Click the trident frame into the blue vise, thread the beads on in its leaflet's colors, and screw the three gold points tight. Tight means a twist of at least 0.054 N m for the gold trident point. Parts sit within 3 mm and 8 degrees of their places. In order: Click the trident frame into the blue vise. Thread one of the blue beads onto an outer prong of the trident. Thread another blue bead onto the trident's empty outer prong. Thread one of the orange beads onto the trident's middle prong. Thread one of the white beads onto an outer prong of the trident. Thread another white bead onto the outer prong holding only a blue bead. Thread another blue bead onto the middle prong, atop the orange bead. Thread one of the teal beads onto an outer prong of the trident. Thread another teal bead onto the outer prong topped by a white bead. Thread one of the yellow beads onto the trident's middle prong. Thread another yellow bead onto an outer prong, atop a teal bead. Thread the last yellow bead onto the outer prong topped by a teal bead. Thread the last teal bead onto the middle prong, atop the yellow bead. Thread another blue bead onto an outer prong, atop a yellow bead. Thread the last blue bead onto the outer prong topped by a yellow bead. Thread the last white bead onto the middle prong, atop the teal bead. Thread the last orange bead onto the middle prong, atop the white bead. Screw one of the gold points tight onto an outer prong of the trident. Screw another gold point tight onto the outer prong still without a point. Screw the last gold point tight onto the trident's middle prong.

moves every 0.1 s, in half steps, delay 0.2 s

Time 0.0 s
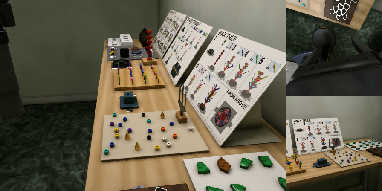C525 R457528312501600500563499422110e377455337

hold
B504499500
B516497500
B531495500
B543492500
B551490500
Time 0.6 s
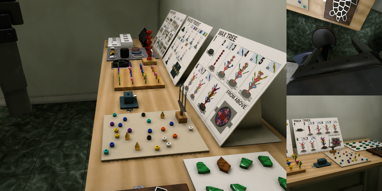C525 R460527314501600500563499422110e380455338

R502500500 B555490500
B553491500
B547491500
B536493500
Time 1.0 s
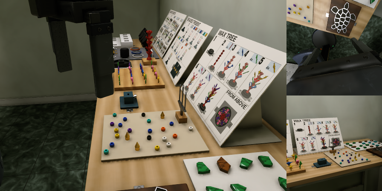C525 R481528325501600500563499422110e399455349

B522496500
hold
hold
hold
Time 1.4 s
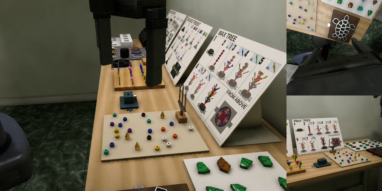C525 R494528332501600500563499422110e413455356

hold
hold
hold
hold
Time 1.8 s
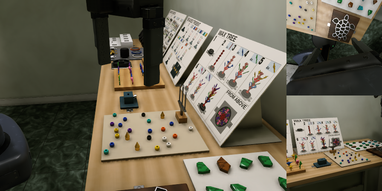C525 R493528332501600500563499422110e413455356

R504504510500496500460
R511508524500492500460
R520518545500484500460
R529526565500478500460
R535530579500472500460
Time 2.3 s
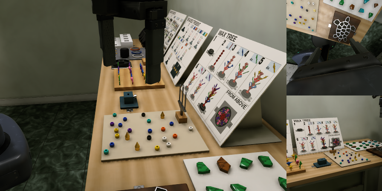C525 R495529336501600500566499425093e414455357

R539532587500468500460
R542534590500468500460
R542534590500468500462
R542534590502468500500
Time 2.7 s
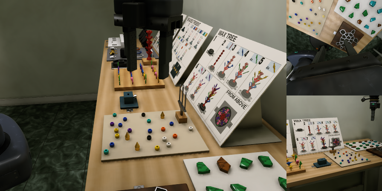C525 R503536353501600499581499441057e420456359

R542536590502468500500
R539534589500468500500
R542536590500468500500
R542536590502468498500
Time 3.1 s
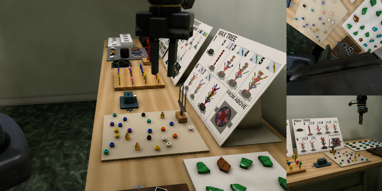C525 R512544373500600499593500463023e431460365

R541534588502468498500
R539534589502468500500
R539534589500468500500
R541534588500468500500
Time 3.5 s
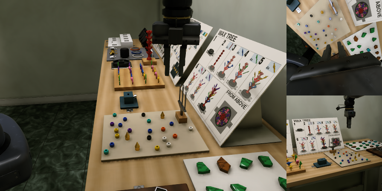C525 R521552393500600499599500486024e442466373

R539534585502470500500
R531538569502478500500
R522540551502486498500
R513536532500492498500
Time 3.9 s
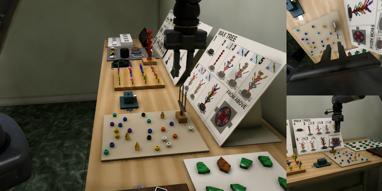C525 R530560412499600499600501510024e453477383

R507526516
R502512506
hold
hold
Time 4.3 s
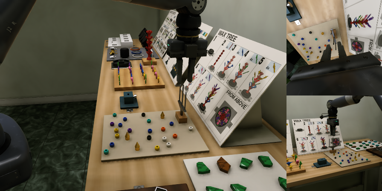C525 R533567419500600499599500515024e458483388

hold
hold
R498498496
R498496496
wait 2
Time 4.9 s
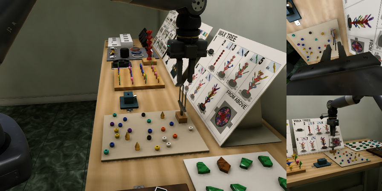C525 R533567419500600499599500514024e458484388

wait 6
R496508498502502500500
R496522500
R496540500502504500500
R494558500
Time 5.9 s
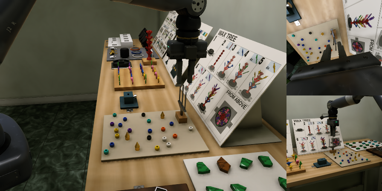C525 R533568419500600500599500514024e458483388

R496564498
R498562500
R498550500
R498536498
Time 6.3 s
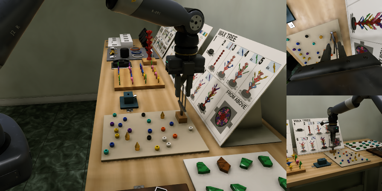C525 R532581419500600500599500512024e461487389

R498526498
R498520498
hold
R498502498
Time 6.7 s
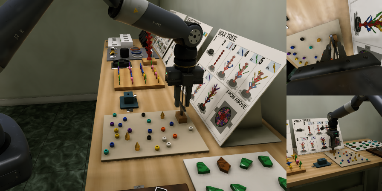C525 R532589419500600500599500512024e463490390

R498498498500500500476
hold
hold
hold
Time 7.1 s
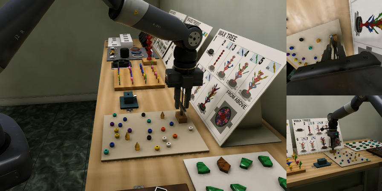C525 R532590419500600500599500512017e464491391

hold
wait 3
R498486500
R498474500
R496454500
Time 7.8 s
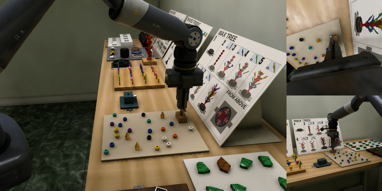C525 R532590419500600500599500512007e464491391

R492442504
R471448519
R449464536
R432480551
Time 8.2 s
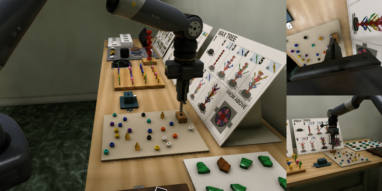C525 R532581420500600500599500512007e461487390

R422492557
R420498559
R420498559500500500500
R420496559
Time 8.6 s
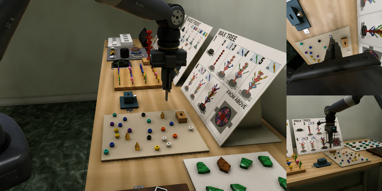C525 R518577430500600500599500512007e452480394

R420496559
R420498559
R424500555
R436504545
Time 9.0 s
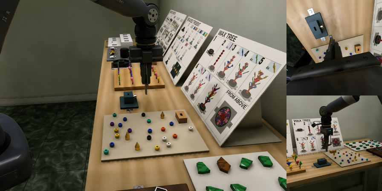C525 R501577444501600500599499512007e443475399

R451510534
R473516519
R490520504
R498512498
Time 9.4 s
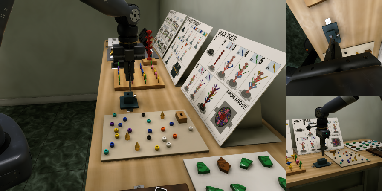C525 R487578454500600500599500512007e436474404

R498502498
hold
hold
hold
